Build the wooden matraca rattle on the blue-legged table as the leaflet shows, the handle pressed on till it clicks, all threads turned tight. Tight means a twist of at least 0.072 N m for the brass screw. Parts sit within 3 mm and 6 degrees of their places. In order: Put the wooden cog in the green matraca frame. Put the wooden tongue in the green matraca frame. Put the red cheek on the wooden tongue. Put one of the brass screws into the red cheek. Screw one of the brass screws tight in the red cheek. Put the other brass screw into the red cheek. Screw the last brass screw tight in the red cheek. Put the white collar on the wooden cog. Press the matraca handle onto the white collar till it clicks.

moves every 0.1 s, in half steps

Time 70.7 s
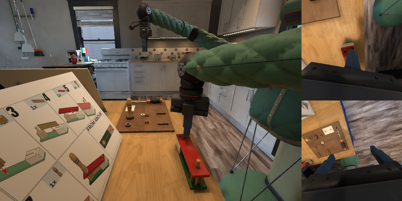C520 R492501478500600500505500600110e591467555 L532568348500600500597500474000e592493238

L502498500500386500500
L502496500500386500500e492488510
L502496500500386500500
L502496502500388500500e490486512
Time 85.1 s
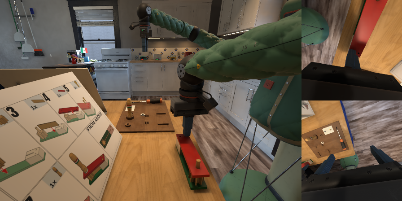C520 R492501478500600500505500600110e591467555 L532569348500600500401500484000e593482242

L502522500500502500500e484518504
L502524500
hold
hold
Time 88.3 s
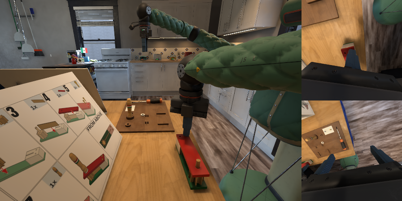C520 R492501478500600500505500600110e591467555 L532568348500600500592500460000e592493238

L481454532500480500500
L467458557500468500500e447464555
L452468581500460500500e426458581
L440476601500456500500e412462600
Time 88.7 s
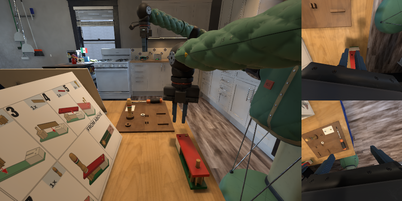C520 R492501478500600500505500600110e591467555 L525560358500600500598500480020e583486247

L434486611500454500500e408470610
L434492611500456502500e412476616
L434494609500456502500e420482616
L434496609500456502500e424488620
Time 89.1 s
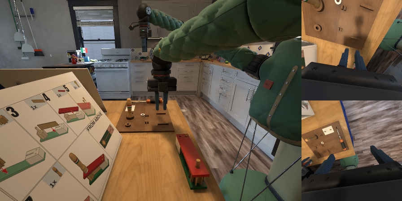C520 R492502478500600500505500600110e591467555 L510558381500600500599500513020e566479270

L434498609502458502500e428494623
L432498611502458502500e434498623
L432498607502458502500e440504625
L432498609500456502500e445510629
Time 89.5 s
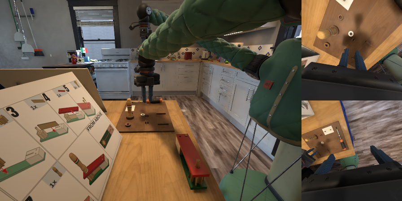C520 R492502478500600500505500600110e591467555 L497558401500600500592500539020e553477294

L434500607500456500500e451516629
L434502607502456502500e457520631
L434508605502456502500e463524631
L438514599502456502500e467532629
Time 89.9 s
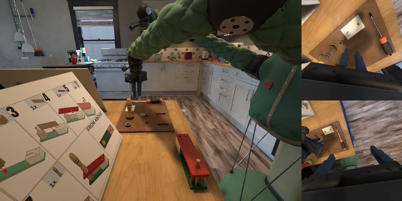C520 R492502478500600500505500600110e591467555 L480559427500600500572500569020e544478320

L448522581500460502500e472538615
L459530563500464502500e478542594
L475532537502476502500e483540562
L486530516502486502500
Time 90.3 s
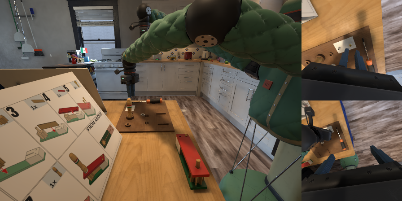C520 R492502478500600500505500600110e591467555 L471566441500600500552500585020e541483338

L496522500
L502512498500498502500
L502504498
hold
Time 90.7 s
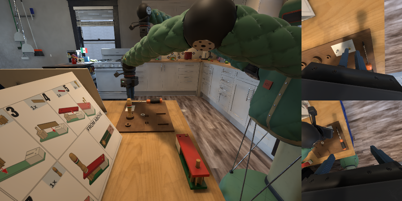C520 R492502478500600500505500600110e591467555 L470569442499600500550501587020e540485339

hold
hold
hold
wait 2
L502496494
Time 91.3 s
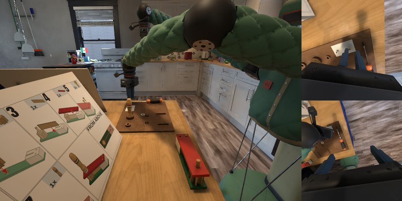C520 R492502478500600500505500600110e591467555 L470569442499600500550501587020e540485339

hold
hold
hold
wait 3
L502508494
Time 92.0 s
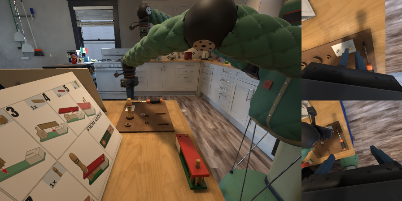C520 R492502478500600500505500600110e591467555 L470569441499600500550501587020e540485338

L502518490
L500524490
L500522492
L502518494
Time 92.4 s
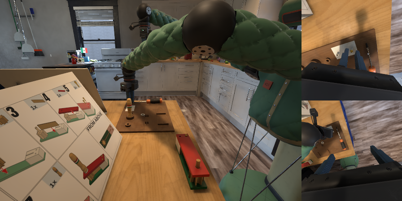C520 R492502478500600500505500600110e591467555 L470574440499600500550501587020e539487337

L502512496e492520518
hold
hold
hold
L502498498502500500480
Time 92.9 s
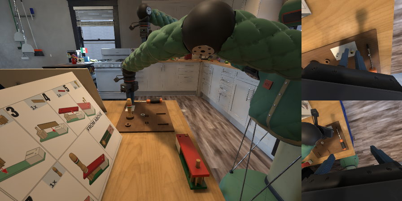C520 R492502478500600500505500600110e591467555 L470576440499600500550501587020e539488337

hold
L502496498500500500500
hold
hold
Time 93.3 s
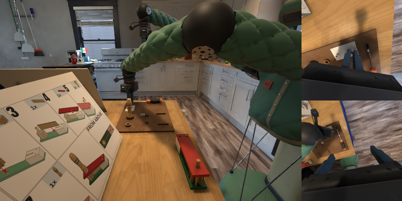C520 R492502478500600500505500600110e591467555 L470576440500600500550500587008e539488337

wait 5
L502494500
hold
hold
hold
L502476498500498500500
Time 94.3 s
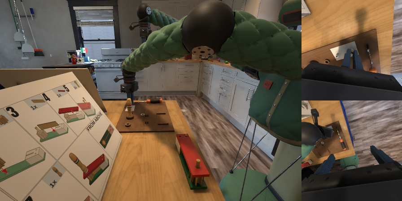C520 R492502478500600500505500600110e591467555 L470576440500600500550500587008e539488337

L504458496500496500500
L508442488500488500500
L516440476502476500500e508476490
L527444453502460500500e513464468
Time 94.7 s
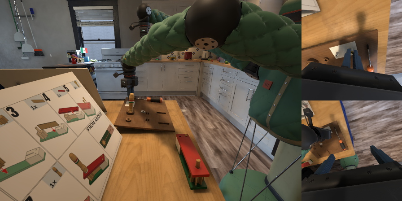C520 R492502478500600500505500600110e591467555 L471567438500600500542500591008e541482334

L541454429500446500500e519460446
L552472411500438498500e525462427
L558478401500434498500e530462419
L562482391500430498500e536460411
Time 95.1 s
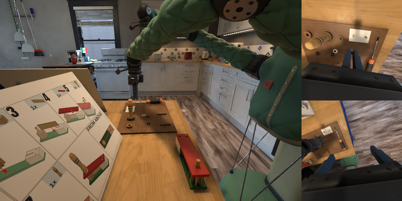C520 R492502478500600500505500600110e591467555 L481560421499600500500500600008e548470318

L564484391500430500500e540464411
L564486391500434500500e544466415
L566488387500432498500e550468413
L566488387500432498500e544496399
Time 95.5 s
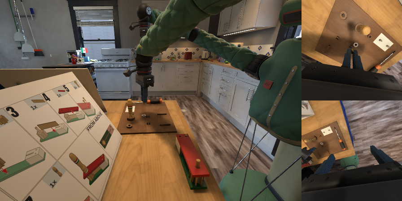C520 R492502478500600500505500600110e591467555 L495558399499600500452499588008e561460297

L564490391500434498500e542514397
L564492389500434498500e544530389
L564490389500432498500e552530391
L566492389500432500500e554544387
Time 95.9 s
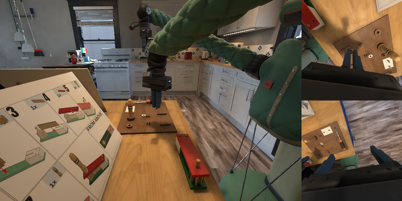C520 R492502478500600500505500600110e591467555 L507556379500600500420499560008e573463273

L564494393500432500500e558544395
L560502397500434498500e560532411
L556508405500434498500e561524425
L545514425498442498500e541542435
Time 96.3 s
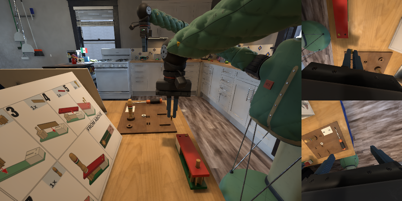C520 R492502478500600500505500600110e591467555 L521557355499600501401499510008e588469252

L535520443498452500500e525552449
L519524466498468500500
L512524482500480500500
L506518496500490500500
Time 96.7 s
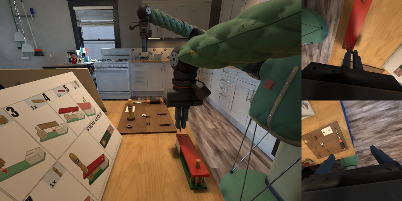C520 R492502478500600500505500600110e591468555 L526562347500600500401500484008e594476244

L504510500500496500500
L502502502
L502500500
hold
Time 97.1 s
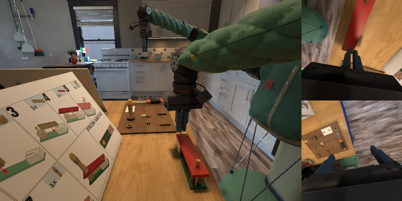C520 R492502478500600500505500600110e591468555 L527564346500600500402500482008e594477243

hold
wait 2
L502498502
L500498504
hold
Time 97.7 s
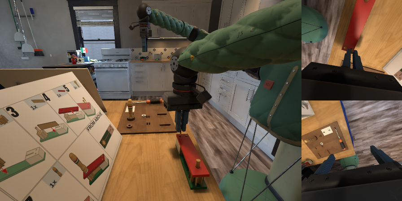C520 R492502478500600500505500600110e591468555 L526564347500600500402500482008e593477244

L502498502
hold
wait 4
L502496502506498502500
L502494502514498506500
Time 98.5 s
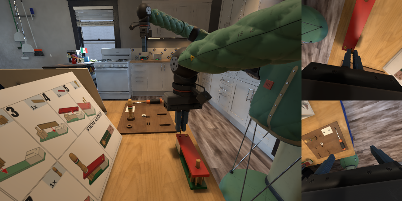C520 R492502478500600500505500600110e591467555 L526564347499600502402500481008e594478243

L504492500516498506500
L504494500514498504500
L502498502510500502500
L500502502
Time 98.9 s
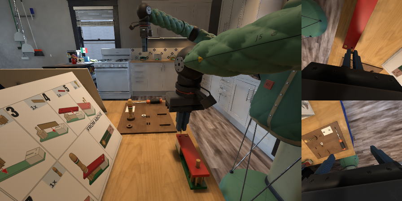C520 R492501478500600500505500600110e591468555 L527563347496599511402498480008e598482238

L500502502
L502500502
hold
hold
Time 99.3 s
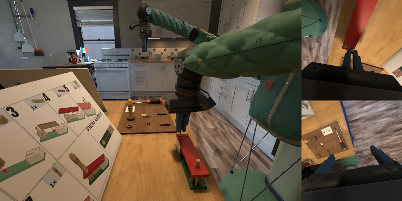C520 R492502478500600500505500600110e591468555 L527564347496599512402498481008e598482238

hold
hold
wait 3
L502498500500500502500
L502502500
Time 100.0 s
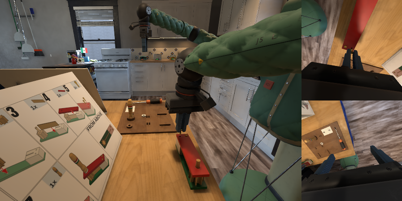C520 R492502478500600500505500600110e591468555 L526564347495599512402498481008e598483238

L502506502502500502500
L502506502502500502500
L502506502
L502506502
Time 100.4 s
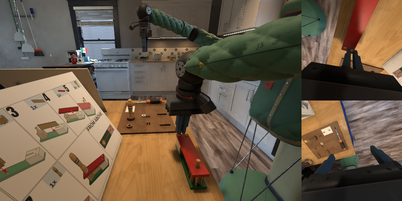C520 R492502478500600500505500600110e591468555 L526566347494599513402497481008e598484237

L502506502500500502500e490498506
L504506502
L504504502
L504504500
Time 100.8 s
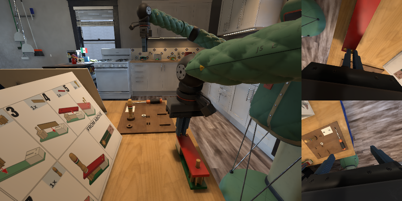C520 R492502478500600500505500600110e591467555 L527568347494599513402496481008e598484237

L502502500
L502502500
L502502502
L502504502
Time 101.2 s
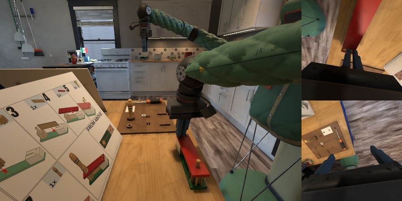C520 R492502478500600500505500600110e591467555 L527569347494599513402496481008e598484237

L502502500
L502500500
L502502500
hold
L502498500
hold
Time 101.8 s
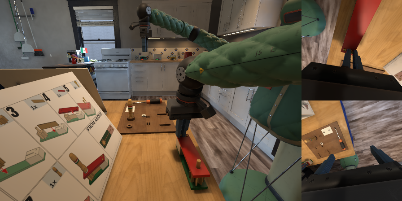C520 R492502478500600500505500600110e591467555 L527569347494599513402496481008e598484237

hold
hold
hold
hold
L502498502500500500510
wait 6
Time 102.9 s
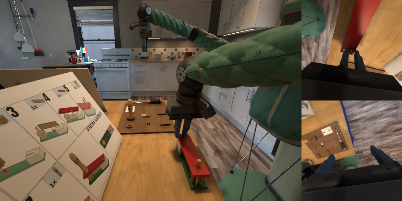C520 R492502478500600500505500600110e591467555 L527569347494599513402496481018e597484237

hold
L502496500
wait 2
L502494502
L502484502500502500500
L502472500498506500503
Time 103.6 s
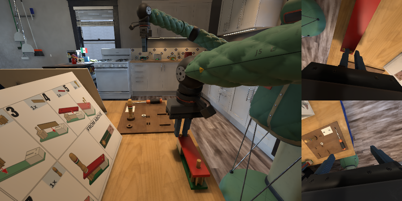C520 R492502478500600500505500600110e591467555 L527568347494599513402497481018e598484237

L502474500496520502500
L502482502494536502500
L502488502492548502500e480494516
L500490500490558504500e478492520
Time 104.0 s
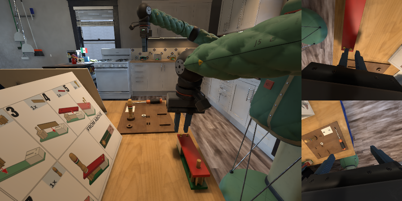C520 R492502478500600500505500600110e591467555 L527565347495599511400495499021e597483238

L500490500490564504500e478496518
L502490500490566502500e478498516
L502490500490564500500
L502490500490560500500
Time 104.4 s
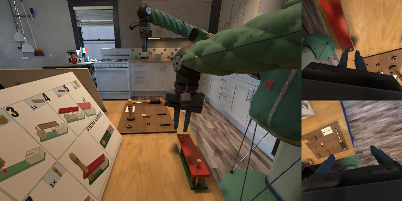C520 R492502478500600500505500600110e591467555 L527563347497600506410495544021e595482240

L502492502492552498500
L502492502494542498500
L502494500496532498500e484496514
L504496500498522500500
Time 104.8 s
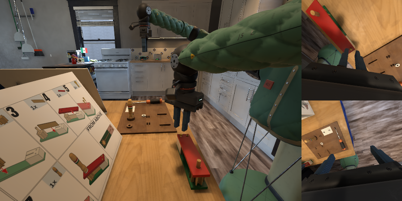C520 R492502478500600500505500600110e591467555 L526562347500600501433499574021e593482242

L504498500498512500500
L502502500498506500500
hold
hold
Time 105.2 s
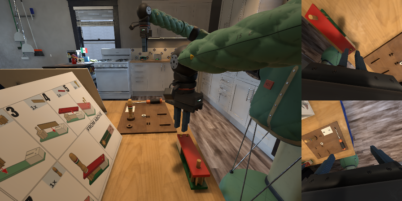C520 R492502478500600500505500600110e591467555 L527563347500600500438500578021e592482242

hold
hold
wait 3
L504510502
L506520502
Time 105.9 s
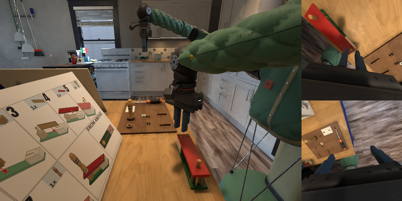C520 R492502478500600500505500600110e591467555 L527563347500600500438500578021e592482242

L506524500
L506520500
L504516500
L502510502
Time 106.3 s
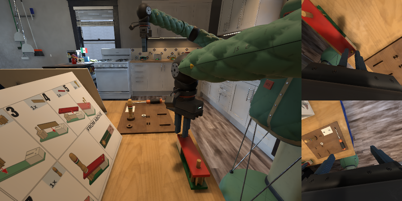C520 R492502478500600500505500600110e591467555 L527569347500600500438500578021e591484242

hold
hold
L502498500500500500479
hold
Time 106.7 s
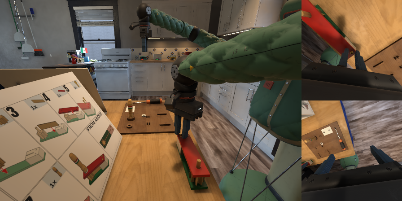C520 R492502478500600500505500600110e591467555 L527569347500600500438500578021e591485242

hold
hold
hold
hold
hold
L502498500
L502500500
hold
L502502500
L502498500
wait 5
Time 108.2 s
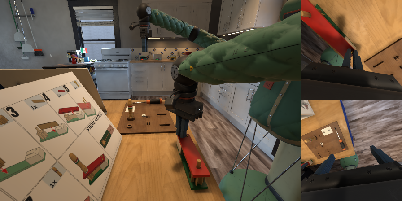C520 R492502478500600500505500600110e591467555 L527569347500600500438500578008e591485242

L502498500500544500500
L502498500500590500500e490514502
L502498500500608500500
L502498502500610500500e488516502
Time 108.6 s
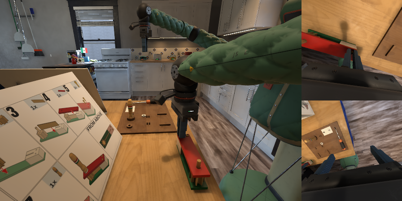C520 R492502478500600500505500600110e591468555 L527570347500600500494500600008e591487241

L502498502500610500500
L502498502500612500500e488514504
L502498500500614500500
L502498500500610500500e490512504
